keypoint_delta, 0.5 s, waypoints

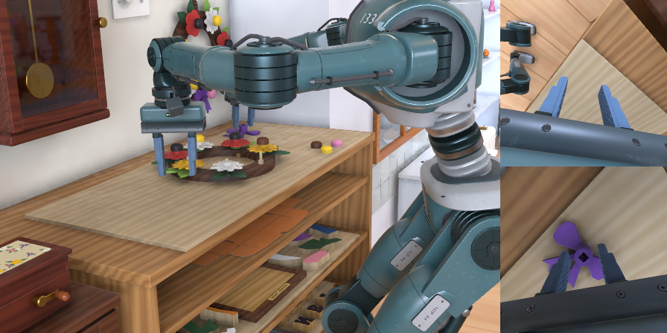R -38 451 2015, -8 99 15, 87 0 49, 40. L -147 347 1185, 0 100 0, -100 0 6, 46. Base. Camera 492, -1 28 96, 100 4 0

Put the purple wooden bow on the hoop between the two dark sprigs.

R500507499535500521465500482 L500500500 B500500500
